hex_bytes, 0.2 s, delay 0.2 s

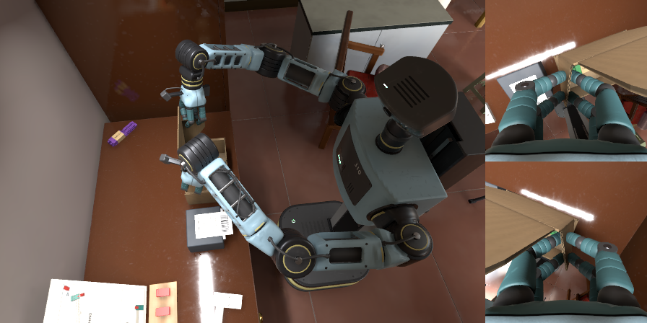R -158 755 586, -11 96 -24, -46 17 87, 0, tips 19 -8 129, 19 6 127, -19 8 129, -19 -7 129. L -132 755 383, -17 96 21, 24 -17 96, 0, tips 19 8 130, 19 -6 128, -19 -8 130, -19 7 129. Base. Camera 944, 0 86 50, 100 0 0

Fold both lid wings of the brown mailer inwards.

800800800800800800FFF8007FC80F80080080080080A8128008137FB8037FC7FC8047F17EDFFF7F380F8008007EF8038007E680080080E801800800800
